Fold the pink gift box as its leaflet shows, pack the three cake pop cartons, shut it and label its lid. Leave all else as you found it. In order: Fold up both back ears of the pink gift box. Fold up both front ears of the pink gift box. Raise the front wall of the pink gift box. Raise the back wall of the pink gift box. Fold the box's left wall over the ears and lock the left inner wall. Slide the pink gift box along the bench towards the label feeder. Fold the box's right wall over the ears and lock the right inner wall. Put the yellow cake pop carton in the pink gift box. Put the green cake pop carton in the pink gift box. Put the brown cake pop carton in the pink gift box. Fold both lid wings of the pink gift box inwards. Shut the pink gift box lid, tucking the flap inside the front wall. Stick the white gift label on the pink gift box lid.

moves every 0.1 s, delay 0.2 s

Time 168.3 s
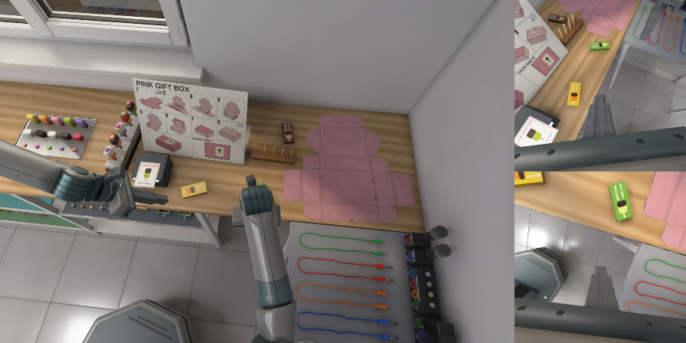C564 R499727317500600499600500502000e506674231 L429712335553584514546485412000e319610335

R497500555501494500500 L492526496479450519500e550513490
R497500551501494499500 L492525495479448519500e548520491
R497500534 L492525494480446519500e547527492
R498500517 L493522494482449518500e542530493
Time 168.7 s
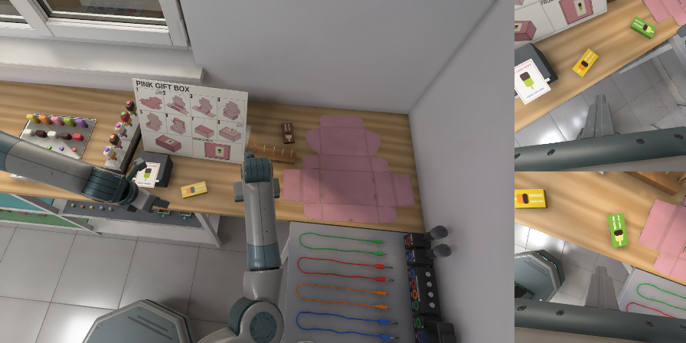C564 R500728336499600499600501510000e497672249 L427721335524596513589483457000e335611330

R499500504501499499500 L496514493488465513500
hold
L498500497498494502500
hold
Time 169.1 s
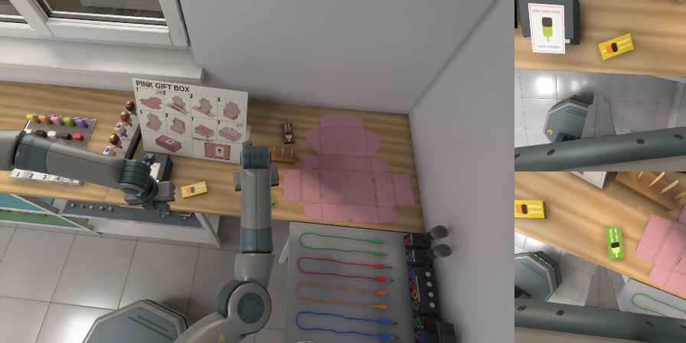C564 R500728342500600500599500513000e490669258 L425728333501600501599499510000e349618327

hold
hold
hold
hold
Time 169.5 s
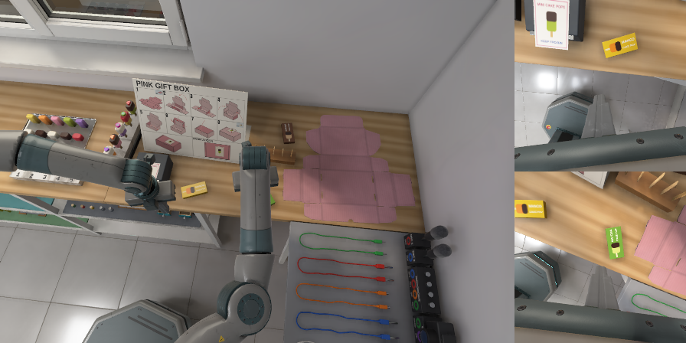C564 R499728342500600500599500513000e491669258 L425728333500600500599500513000e350619327

R498498498 L498498499
hold
hold
hold
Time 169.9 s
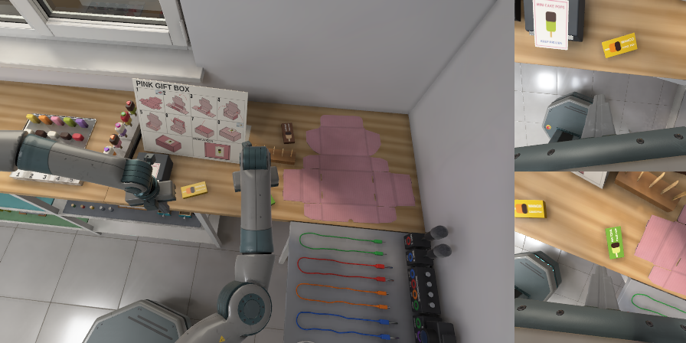C564 R499728342500600500599500513000e491670258 L425728333500600500599500513000e350619327

hold
B501499500
B505497498
R499498499 B511494497
B517491495
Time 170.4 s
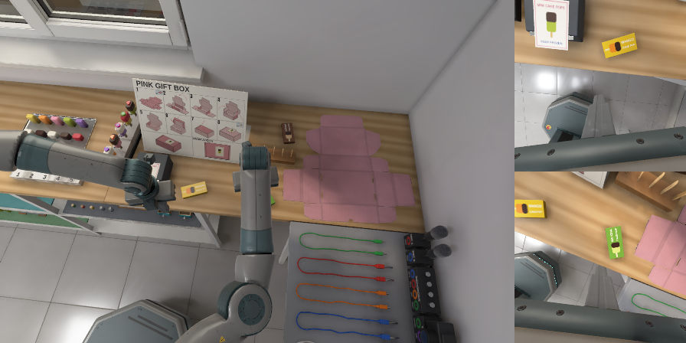C564 R500728342500600500599500513000e491670257 L425728333500600500599500513000e350619327

B522488494
B527485493
B531483491
B535481490
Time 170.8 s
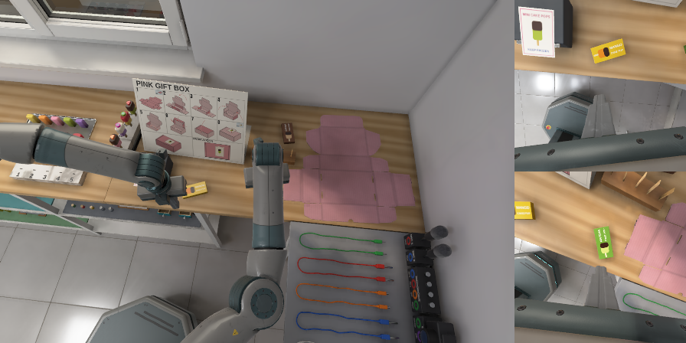C564 R509728345500600500599500511000e498670260 L434728337500600500599500511000e358619332

B539478489
B542476488
B545475487
B547474487
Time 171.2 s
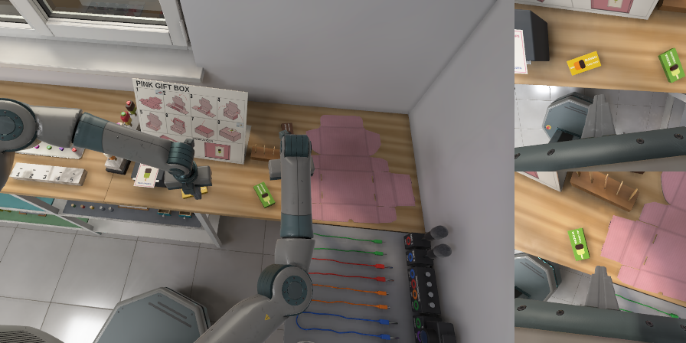C564 R529728351501600500600499508000e514669266 L454728345500600500600500508000e376619342

B549472486
B550472486
B551472485
B551472485
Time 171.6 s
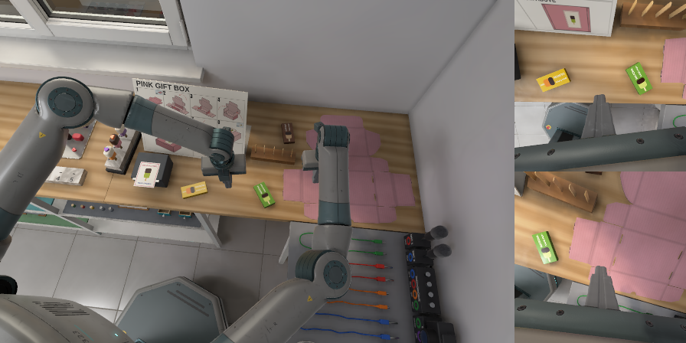C564 R555728358500600500600500504000e536669274 L479728355500600500600500504000e401619355

B550472486
B549472486
B547473486
B545475487
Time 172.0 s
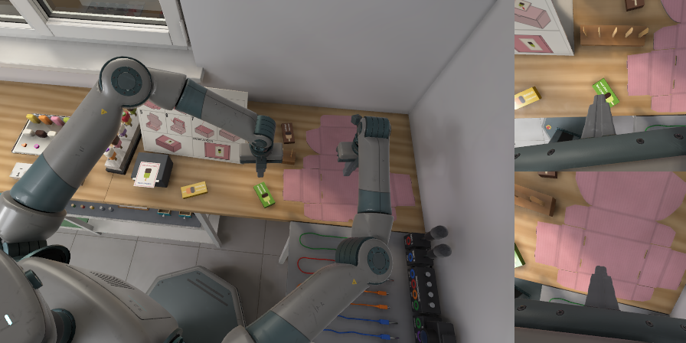C564 R582728364500600500600500499000e559669280 L507728365500600500600500499000e428619368

B542477488
B538478489
B535480490
B531483492
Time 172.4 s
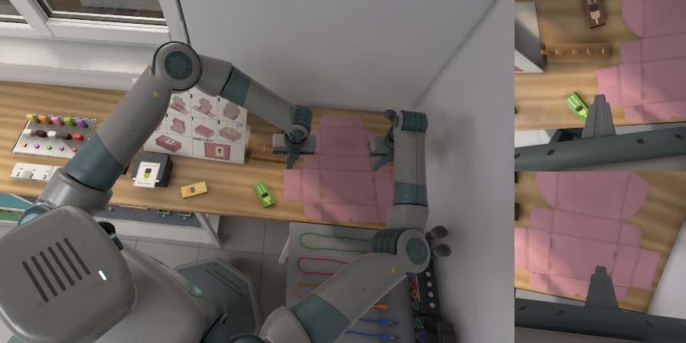C564 R607728368500600500600500495000e581669285 L532728372500600500600500495000e454619378

B526486493
B521489494
B516491495
B511494497
